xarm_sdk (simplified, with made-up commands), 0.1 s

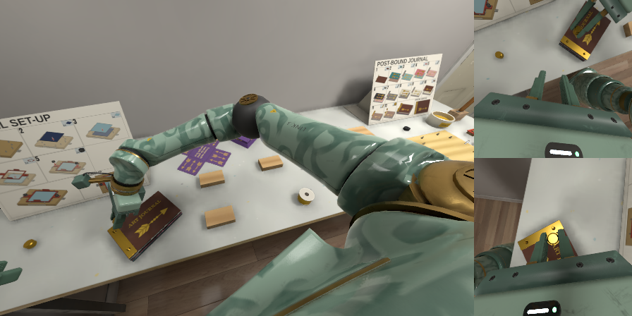R 475 120 75, -3 57 -82, 100 4 -1, 21. L 416 276 168, 30 -36 -88, -78 -63 -1, 29. Base. Head -34 47. Camera 127 -44 538, 56 -38 -73, -56 -83 0
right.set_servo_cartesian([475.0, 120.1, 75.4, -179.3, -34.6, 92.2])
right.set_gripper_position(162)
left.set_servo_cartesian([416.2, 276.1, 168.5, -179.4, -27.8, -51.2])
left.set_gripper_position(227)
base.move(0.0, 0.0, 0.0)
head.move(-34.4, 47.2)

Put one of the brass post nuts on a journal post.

right.set_servo_cartesian([474.6, 120.8, 72.9, -179.6, -34.7, 92.7])
right.set_gripper_position(3)
left.set_servo_cartesian([416.1, 275.4, 168.7, -179.4, -27.8, -51.2])
base.move(0.2, 0.1, 0.0)
